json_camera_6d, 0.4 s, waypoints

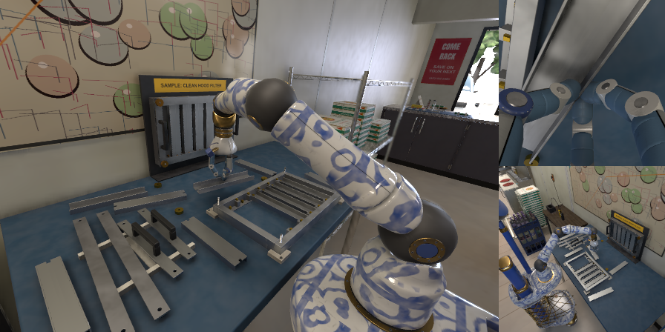R -96 36 810, -7 92 38, -61 -34 71, 0, tips 0 -9 146, 5 4 145, -6 4 145. Base. Camera 1301, 7 -92 -39
{"arm": {"position": [-0.096, 0.036, 0.810], "rotation": [-0.787, 0.185, -0.589, -0.613, -0.343, 0.711], "gripper": 0.000, "thumb": [0.000, -0.009, 0.146], "index": [0.005, 0.004, 0.145], "middle": [-0.006, 0.004, 0.145]}, "base": [0.000, 0.000, 0.000]}

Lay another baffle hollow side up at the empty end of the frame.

{"arm": {"position": [-0.042, 0.044, 0.755], "rotation": [-0.988, -0.041, -0.149, -0.123, -0.373, 0.920], "gripper": 0.009, "thumb": [0.000, 0.007, 0.136], "index": [-0.014, -0.008, 0.131], "middle": [0.013, -0.008, 0.131]}, "base": [0.000, 0.000, 0.000]}
